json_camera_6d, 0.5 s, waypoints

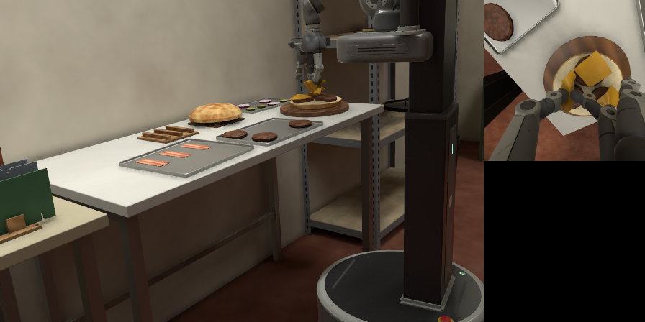R 284 -321 1981, 7 96 26, -24 -24 94, 2, tips 0 -4 175, 30 108 171, 0 21 177, -30 94 176. Base. Camera 1252, -8 -96 -28
{"arm": {"position": [0.284, -0.321, 1.981], "rotation": [-0.967, 0.134, -0.216, -0.243, -0.237, 0.941], "gripper": 0.002, "thumb": [0.000, -0.004, 0.175], "index": [0.030, 0.108, 0.171], "middle": [0.000, 0.021, 0.177], "ring": [-0.030, 0.094, 0.176]}, "base": [0.000, 0.000, 0.000]}

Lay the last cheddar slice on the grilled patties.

{"arm": {"position": [0.325, -0.335, 2.037], "rotation": [-0.966, 0.140, -0.216, -0.245, -0.241, 0.939], "gripper": 0.000, "thumb": [0.000, 0.001, 0.172], "index": [0.030, 0.108, 0.170], "middle": [0.000, 0.013, 0.175], "ring": [-0.030, 0.094, 0.177]}, "base": [0.000, 0.000, 0.000]}
